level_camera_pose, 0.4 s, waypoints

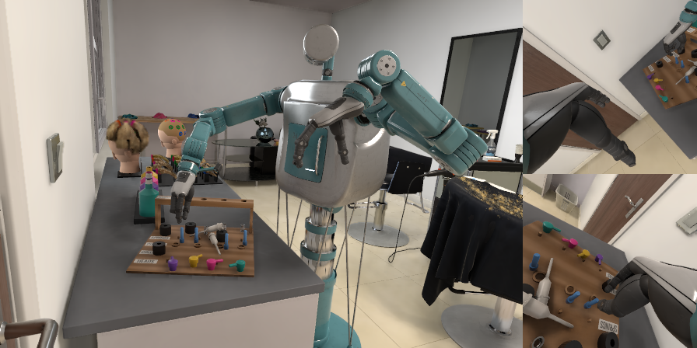R -218 386 971, -2 100 -5, -25 -5 -97, 9, tips 15 30 124, 15 63 126, 6 44 74. L 139 138 722, 0 100 0, 93 0 36, 96, tips 15 12 123, 21 -106 124, 4 -106 125. Base. Camera 476, 1 24 97, 100 -6 0
R446596493498600495475495403009t500500500i500500500m500500500 L535534431500600500593500536096t500500500i500500500m500500500 B500500500

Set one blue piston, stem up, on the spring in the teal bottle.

R445603493499600494476494403009i500501500
